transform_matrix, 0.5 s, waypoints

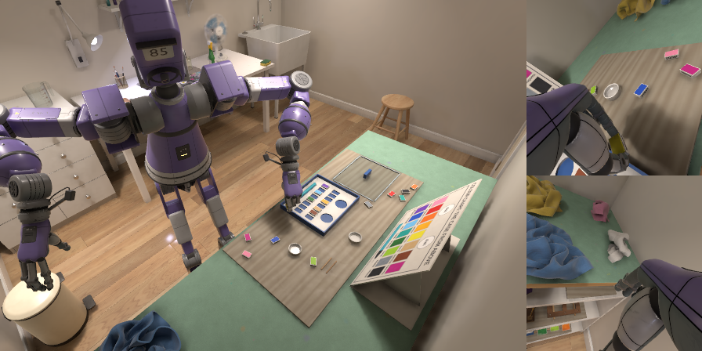R 312 -451 187, 0 0 -100, 91 -42 0, 96, tips 15 -12 123, 21 106 124, 4 106 125, -13 107 122. L 372 266 70, 0 0 -100, -93 37 0, 14, tips 15 -26 124, 15 -67 125, 7 -44 65, -10 -42 58. Base. Camera 967 -173 854, -66 37 -65, 51 86 -3
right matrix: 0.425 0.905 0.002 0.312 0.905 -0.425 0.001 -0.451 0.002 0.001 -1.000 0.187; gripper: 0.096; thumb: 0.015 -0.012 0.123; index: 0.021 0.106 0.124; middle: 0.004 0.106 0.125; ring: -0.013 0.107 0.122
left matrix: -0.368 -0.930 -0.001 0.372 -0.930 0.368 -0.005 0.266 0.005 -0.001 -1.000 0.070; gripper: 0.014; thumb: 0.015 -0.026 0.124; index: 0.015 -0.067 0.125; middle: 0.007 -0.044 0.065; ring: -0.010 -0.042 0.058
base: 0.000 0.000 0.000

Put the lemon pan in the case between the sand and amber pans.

right matrix: 0.425 0.905 0.001 0.312 0.905 -0.425 0.001 -0.451 0.001 0.001 -1.000 0.187
left matrix: 0.055 -0.998 0.004 0.397 -0.998 -0.055 0.004 0.369 -0.004 -0.005 -1.000 0.069; gripper: 0.000; thumb: 0.016 -0.032 0.122; index: 0.016 -0.062 0.123
